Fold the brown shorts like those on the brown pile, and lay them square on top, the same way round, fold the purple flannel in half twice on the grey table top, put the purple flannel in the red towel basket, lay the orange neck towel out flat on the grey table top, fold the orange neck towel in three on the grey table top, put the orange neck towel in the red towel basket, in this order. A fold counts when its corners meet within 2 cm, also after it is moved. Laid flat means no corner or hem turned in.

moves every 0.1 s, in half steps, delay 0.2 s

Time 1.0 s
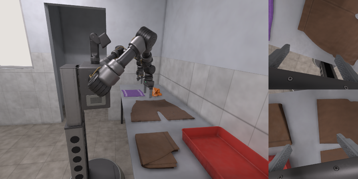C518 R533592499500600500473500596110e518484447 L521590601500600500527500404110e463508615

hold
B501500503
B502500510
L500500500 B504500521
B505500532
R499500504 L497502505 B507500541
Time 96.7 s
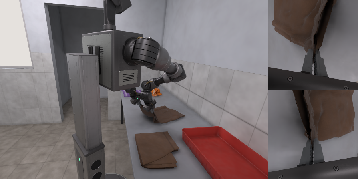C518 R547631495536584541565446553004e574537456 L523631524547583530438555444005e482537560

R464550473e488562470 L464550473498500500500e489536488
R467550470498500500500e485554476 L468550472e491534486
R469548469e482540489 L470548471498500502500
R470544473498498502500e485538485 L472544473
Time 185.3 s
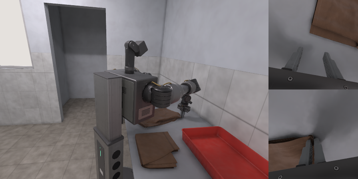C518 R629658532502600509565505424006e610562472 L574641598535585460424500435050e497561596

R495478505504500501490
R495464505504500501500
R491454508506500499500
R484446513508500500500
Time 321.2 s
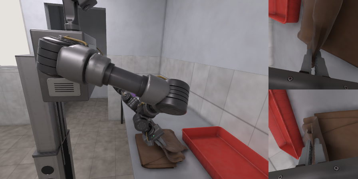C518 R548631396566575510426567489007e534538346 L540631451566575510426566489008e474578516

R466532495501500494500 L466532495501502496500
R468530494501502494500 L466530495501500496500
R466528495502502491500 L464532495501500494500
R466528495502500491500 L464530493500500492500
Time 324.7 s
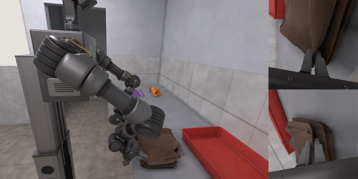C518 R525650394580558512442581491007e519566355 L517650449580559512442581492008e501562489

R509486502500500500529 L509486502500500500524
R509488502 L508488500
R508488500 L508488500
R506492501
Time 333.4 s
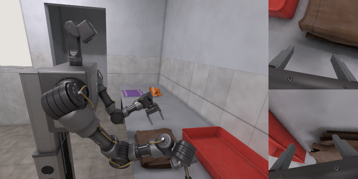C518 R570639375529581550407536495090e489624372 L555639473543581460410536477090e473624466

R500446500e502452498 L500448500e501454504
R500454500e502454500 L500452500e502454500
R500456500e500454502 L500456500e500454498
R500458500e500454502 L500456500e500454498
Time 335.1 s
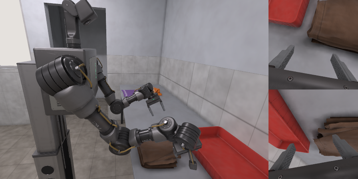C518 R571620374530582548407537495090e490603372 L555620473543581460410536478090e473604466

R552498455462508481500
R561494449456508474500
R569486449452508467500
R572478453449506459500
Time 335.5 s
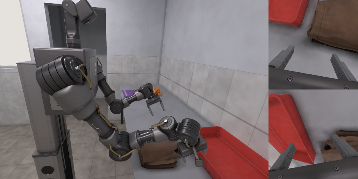C518 R579620367541587528411545490090e490605365 L555620473543581460410536477090e473604466

R574470461448502453500
R570466474447496450500e496506419
R566466493448488445500e494502411
R557468517453480440500e490500408
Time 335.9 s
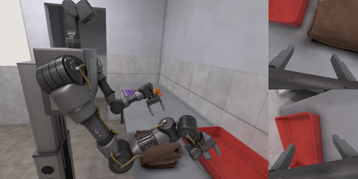C518 R593616358564577498425562474090e491606353 L555620473543581460410536477090e473604466

R546466548459468437500e494494407
R540454588467454437500e509480413
R541432632475438436500e537460419
R534416671484422440500e562438432
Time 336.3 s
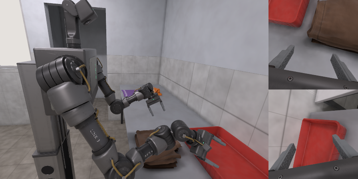C518 R604609363589544491459572445090e490605336 L555620473543581460410536477090e473604466

R513424685490412451500e577422437
R484452673494406469500e580410441
R454492638493406487500e574406440
R435528595489410506500e563400440
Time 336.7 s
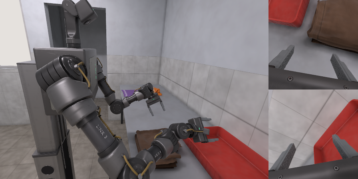C518 R609595395593510536519570432090e501595323 L555620473543581460410536477090e473604465

R425558544486418523500e554402442
R422572497485430536500e544404446
R424578458482442544500e534408448
R428570429482454551500e525414454
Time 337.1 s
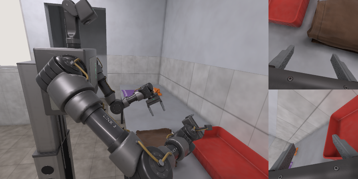C518 R597602411558518579550569447090e513578312 L555620473543581460410536477090e473604466

R435560409480464553500e518422458
R441546402482474553500e511430463
R448534402484484550500e508440468
R456522413486490544500e505448474
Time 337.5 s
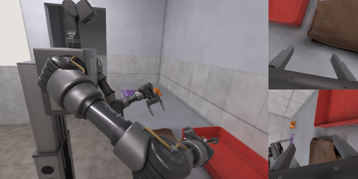C518 R583615397524541588540578452090e517562302 L555620473543581460410536477090e473604466

R465514428489494535500e502460479
R474506444491496526500e501470485
R484502462493498518500e502482491
R493500483e504490497
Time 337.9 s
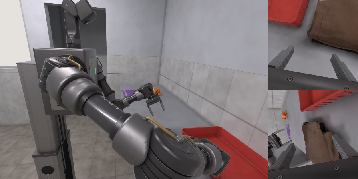C518 R575619380506553585521582447090e518552296 L555620473543581460410536477090e473604465

R497502495499500504500
hold
hold
hold
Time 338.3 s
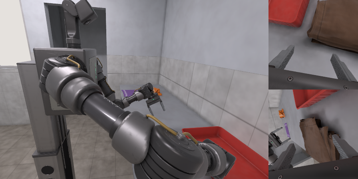C518 R574620377503555584516582446090e518549295 L555620473543581460410536478090e473604466

hold
R500498502
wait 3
R501510504500498502495
R503522505503496504483
R506544509504494509500
R508560511505494513478
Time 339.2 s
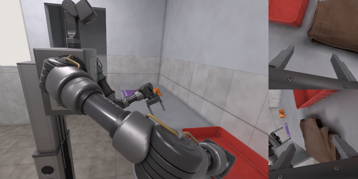C518 R574620377502555584516583446090e518550296 L555620473543581460410536478090e473604466

R507574517506492517500
R506574521508490519484
R501566526507490517500
R498554529505492513500
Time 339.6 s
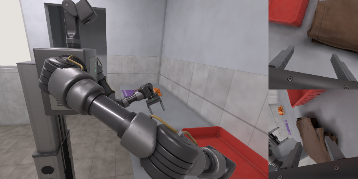C518 R575630379494552585511585449056e523556307 L555620473543581460410536478090e473604466

R494542532502496508500
R495534534501498504500
R493530536
R495524536
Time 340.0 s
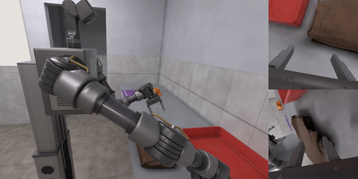C518 R575641385484547587506588453043e526566327 L555620473543581460410536477090e473604466

R495520534
R496518529
R495516527
R497514525
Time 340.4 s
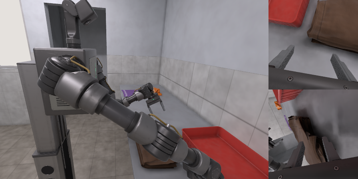C518 R574646391484547587505588453043e525571336 L555620473543581460410536478090e473604466

R495512524
R495508517
R498504513
R500502508
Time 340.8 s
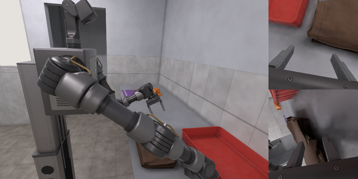C518 R573649396484547587505588453043e524573341 L555620473543581460410536478090e473604466

hold
hold
hold
R498500502
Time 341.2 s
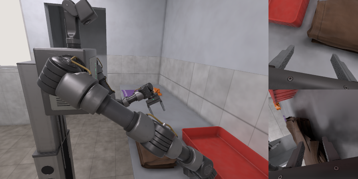C518 R573650398484547587505588453043e524574342 L555620473543581460410536478090e473604466

R499500504
R500498508
R500498508
R499498506
hold
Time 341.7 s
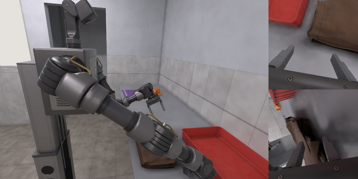C518 R573650399484547587505588453043e524574342 L555620473543581460410536478090e473604466

hold
R498500500
hold
hold
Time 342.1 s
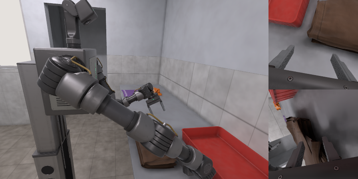C518 R573650400484547587505588453043e524574342 L555620473543581460410536478090e473604466

hold
hold
R500500500500500500492
hold
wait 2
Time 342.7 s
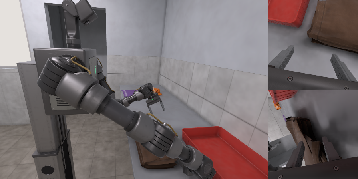C518 R572650400484547587505588453043e524574342 L555620473543581460410536478090e473604466

R500498500500500500491
hold
hold
hold
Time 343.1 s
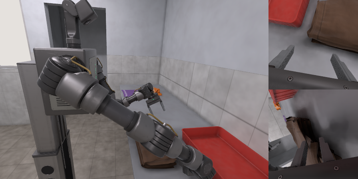C518 R572650400484547587505588453027e524574342 L555620473543581460410536477090e473604466

R498498502500500500490
hold
R500498500
hold
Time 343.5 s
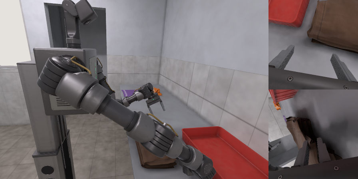C518 R572650400484547587505588453017e524573342 L555620473543581460410536477090e473604466

R500500500500500500493
hold
R498500500500500500494
R498498500500500500494
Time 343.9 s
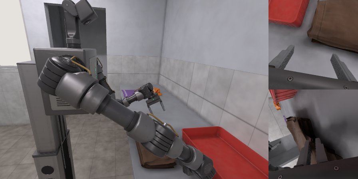C518 R572649400484547587505588453012e524573341 L555620473543581460410536478090e473604466

R500498500500500500495
R500498500500500500495
hold
R500500500
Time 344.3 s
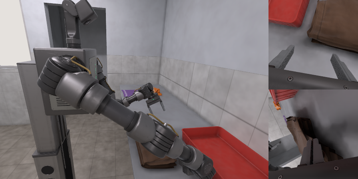C518 R572649400484547587505588453003e524573341 L555620473543581460410536477090e473604466

hold
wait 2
R500498500
R500494500
R500490498
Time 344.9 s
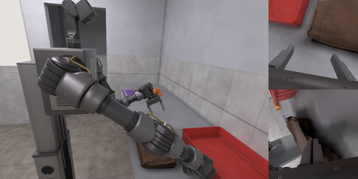C518 R572649400484547587505588453003e524573341 L555620473543581460410536477090e473604466

R497486496
R497486495
R497484495
R494486493
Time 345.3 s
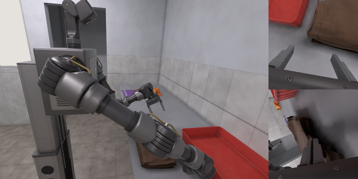C518 R572648399484547587505588453003e525571338 L555620473543581460410536477090e473604466

R493488493
R492492489
R490494490
R487494488
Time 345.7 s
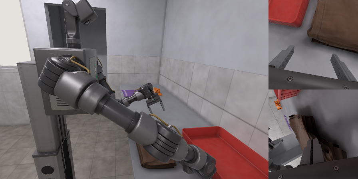C518 R571645398484547587505588453003e525569332 L555620473543581460410536477090e473604466

R485494489
R485496487
R485498489
R490500490
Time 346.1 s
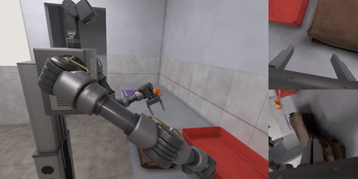C518 R569644397484547587505588453003e525568327 L555620473543581460410536477090e473604466

R493500493
hold
hold
hold
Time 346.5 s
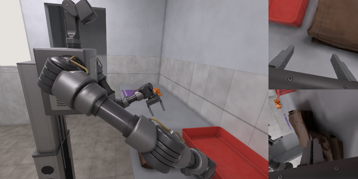C518 R567644395484547587505588453003e524568323 L555620473543581460410536477090e473604466

hold
hold
hold
hold
R500500498
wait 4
R498500498
R496502499
R494504499
R494504499
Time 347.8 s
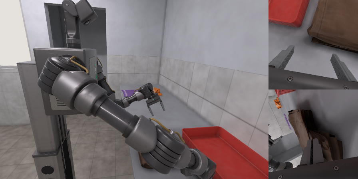C518 R567644394484547587505588453003e524568323 L555620473543581460410536477090e473604466

hold
hold
R500500498
hold
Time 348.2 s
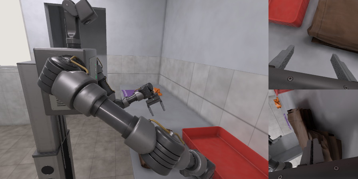C518 R566645394484547587505588453003e523568322 L555620473543581460410536477090e473604466

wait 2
R498496502500500500509
R499492504500500500521
R499488506
R499488506
R499490504
hold
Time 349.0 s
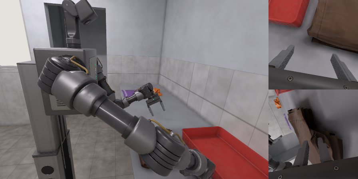C518 R566644395484547587505588453024e523567321 L555620473543581460410536478090e473604466

hold
hold
R500500498
R501500494
R503500483
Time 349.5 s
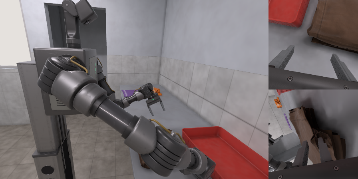C518 R565643395484547587505588453024e523567320 L555620473543581460410536478090e473604466

R503500477
R504498471
R504496469500500500507
R505494466
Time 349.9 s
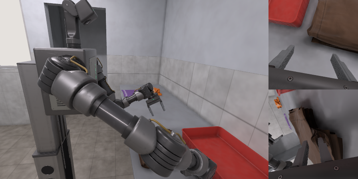C518 R566643393484547587505588453024e523566320 L555620473543581460410536477090e473604466

R506492468500500500513
R510488469
R512484471
R514482477
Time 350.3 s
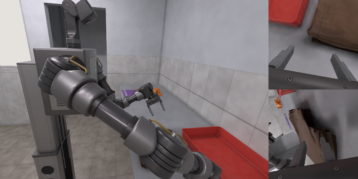C518 R567642386484547587505588453037e523565317 L555620473543581460410536478090e473604466

R513482481500500500507
R507486486
R504490491
hold
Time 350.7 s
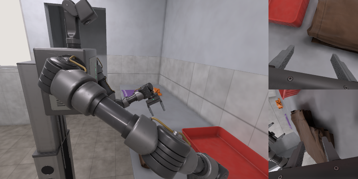C518 R569638382484547587505588453044e524563315 L555620473543581460410536478090e473604466

R502498500
hold
hold
hold
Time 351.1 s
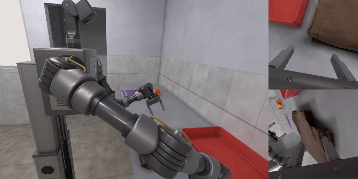C518 R570637380484547587505588453044e524562315 L555620473543581460410536478090e473604466

hold
L502496500
L506492501504498499500
L515486501508496498500
L521480502512496498500
L526472499514494497500e511494514
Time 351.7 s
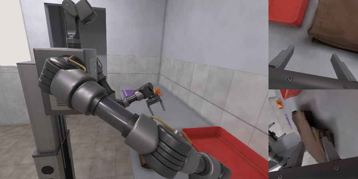C518 R570637380484547587505588453044e524562315 L556619473543582461410537477090e474604466

L530466498518492496500e512494518
L534460495519490494500e511494522
L537454491520488490500e514492528
L542450483522488485500e516492529
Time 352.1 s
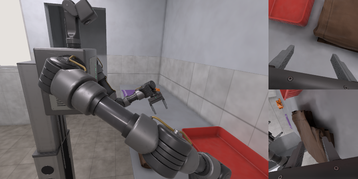C518 R570637380484547587505588453044e524562315 L560614473545584470411540477090e475603469

L542446477523488483500e517490531
L541444469522488479500e517490535
L541440459520488476500e516486540
L535444452519492472500e515486544
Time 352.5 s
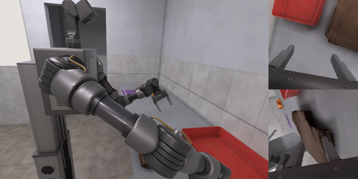C518 R570637380484547587505588453044e524562315 L568605470554583487417550477090e478601475

L532444455523498465500e514484560
L526448468531506459500e510482588
L518458486538518458500e500476612
L505476497541530461500e490470622
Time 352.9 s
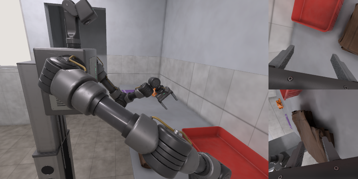C518 R570637380484547587505588453044e524562315 L575594462569573503429568482090e482598485

L491494487538540468500e488462621
L483508455525546474500e496454603
L480512412505548483500e513450567
L481514375486548493500e533448530
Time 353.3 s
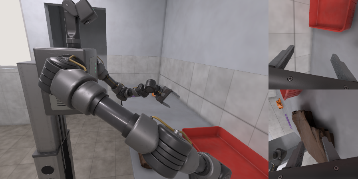C518 R570637380484547587505588453044e524562315 L577589459586551506448585512090e482591508

L475518358474546503500e546446507
R500500498 L465526358471544516500e554440495
L454536375471540528500e555436489
L443548399477536537500e555430489
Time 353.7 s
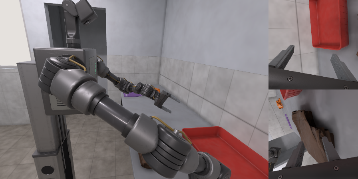C518 R570637380484547587505588453044e524562315 L574591439587544478461589523090e488580517

L434560428483528546500e551428490
L430568459492520553500e548426486
L432570485499510557500e544426487
L433570513506502560500e540428486
